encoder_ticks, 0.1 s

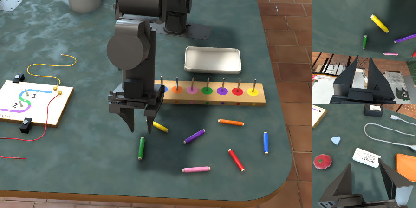R joints -33 -46 156 36 60 119, 302 -316 884, 68 16 -72, 49 -82 29, 75. L joints -3 19 96 36 93 2, 492 331 848, 48 8 -87, -12 99 2, 31. Camera 950 494 1417, -67 -19 -72, -26 97 -2
1673,1524,3826,2454,2730,3406,75,2011,2267,3142,2455,3105,2074,31

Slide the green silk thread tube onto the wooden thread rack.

1673,1524,3826,2454,2730,3406,75,2008,2289,3119,2476,3102,2104,31
